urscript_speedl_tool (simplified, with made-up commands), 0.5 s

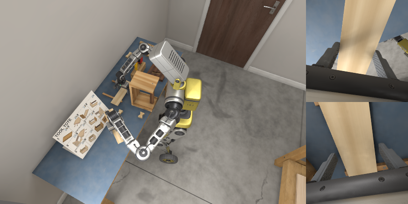R -230 1448 1012, 1 100 0, -90 1 43, 90. L -215 1270 549, 0 100 0, 88 0 47, 71. Base. Camera 1473, 2 85 52, 100 -3 0

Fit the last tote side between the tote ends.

right: speedl(in_tool([0.000, 0.000, 0.001, -0.01, 0.01, -0.02]), a=5)
right: rq_move(112)
left: speedl(in_tool([0.000, 0.000, 0.000, 0.00, 0.00, 0.00]), a=5)
left: rq_move(112)
set_base([0.000, 0.000, 0.000])
